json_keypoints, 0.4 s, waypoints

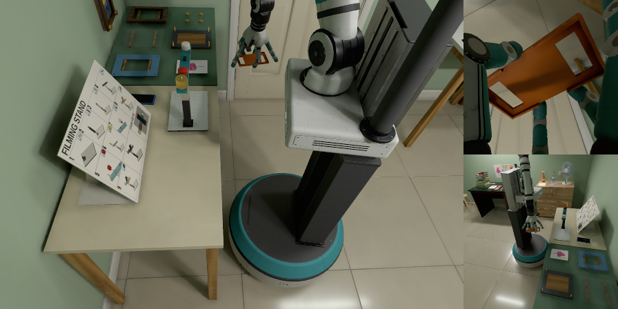R 282 -373 909, 7 -12 -99, 37 -92 13, 66, tips 0 -44 146, 89 -29 145, 25 32 146, -24 31 146, -100 -33 140. Base. Camera 281 753 1647, 3 -62 -78, -99 -11 5
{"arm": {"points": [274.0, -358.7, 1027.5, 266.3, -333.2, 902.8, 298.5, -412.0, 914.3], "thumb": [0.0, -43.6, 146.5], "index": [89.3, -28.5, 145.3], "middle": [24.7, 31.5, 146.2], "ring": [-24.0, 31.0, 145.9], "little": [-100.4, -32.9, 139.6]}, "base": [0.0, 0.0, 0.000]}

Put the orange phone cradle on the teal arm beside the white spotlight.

{"arm": {"points": [329.7, -286.2, 1142.2, 346.2, -278.7, 1018.5, 362.8, -344.4, 1036.6], "thumb": [0.0, -11.5, 133.2], "index": [89.9, -29.2, 144.5], "middle": [29.4, 7.6, 138.7], "ring": [-28.4, 6.2, 137.9], "little": [-100.2, -32.9, 139.8]}, "base": [0.0, -0.2, 0.000]}
